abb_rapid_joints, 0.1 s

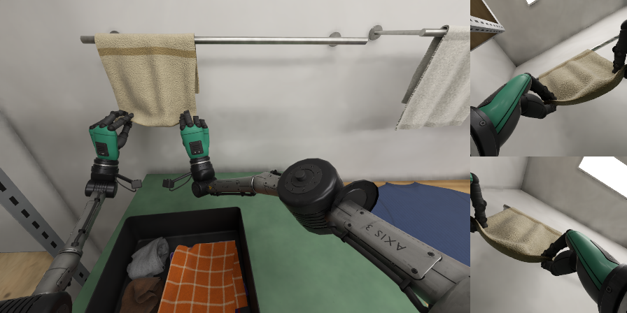R joints 82 -4 -126 43 -53 -91 145, 670 54 1219, 93 13 33, -34 4 94, 0, tips 15 35 125, 24 48 125, 7 51 126, -10 43 56, -22 42 51. L joints 42 10 -3 51 -10 60 27, 687 227 1222, 88 -33 33, 34 -3 -94, 1, tips 15 -35 126, 25 -50 126, 7 -51 126, -10 -43 56, -22 -42 51. Torso joints 357. Base. Head -9 31. Camera 103 -13 1435, 83 -13 -55, -15 -99 0
T_ROB_R: MoveAbsJ [82.2,-4.4,-125.6,43.0,-52.9,-90.7,144.6], vmax, fine, tool0;
T_ROB_R: g_MoveTo 0.1;
T_ROB_R: Set_thumb [14.9,34.6,125.4];
T_ROB_R: Set_index [24.2,48.4,125.1];
T_ROB_R: Set_middle [7.0,50.9,126.4];
T_ROB_R: Set_ring [-10.1,42.8,55.9];
T_ROB_R: Set_little [-22.0,41.7,50.9];
T_ROB_L: MoveAbsJ [42.0,10.3,-2.6,51.2,-9.5,59.8,27.1], vmax, fine, tool0;
T_ROB_L: g_MoveTo 0.8;
T_ROB_L: Set_thumb [15.0,-34.7,125.7];
T_ROB_L: Set_index [25.2,-49.7,125.6];
T_ROB_L: Set_middle [6.8,-51.3,126.1];
T_ROB_L: Set_ring [-10.0,-43.3,55.8];
T_ROB_L: Set_little [-21.8,-41.9,51.0];
Set_torso [357.0];
Set_base [0.0,0.0,0.0];
Set_head [-8.6,31.5];

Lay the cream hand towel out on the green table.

T_ROB_R: MoveAbsJ [85.8,3.0,-120.4,60.2,-54.6,-90.8,136.5], vmax, fine, tool0;
T_ROB_R: g_MoveTo 0.0;
T_ROB_R: Set_thumb [16.9,52.5,119.6];
T_ROB_R: Set_index [21.4,40.8,122.4];
T_ROB_R: Set_middle [5.7,42.3,122.1];
T_ROB_R: Set_ring [-10.7,42.3,56.4];
T_ROB_R: Set_little [-21.5,41.6,51.1];
T_ROB_L: MoveAbsJ [33.4,12.5,-2.2,68.2,-9.3,48.2,30.1], vmax, fine, tool0;
T_ROB_L: g_MoveTo 0.0;
T_ROB_L: Set_thumb [15.9,-53.2,119.8];
T_ROB_L: Set_index [21.5,-40.4,121.8];
T_ROB_L: Set_middle [5.7,-43.3,122.1];
T_ROB_L: Set_ring [-10.2,-43.5,55.6];
T_ROB_L: Set_little [-21.2,-41.2,51.3];
Set_torso [356.0];
Set_base [-0.2,0.0,0.0];
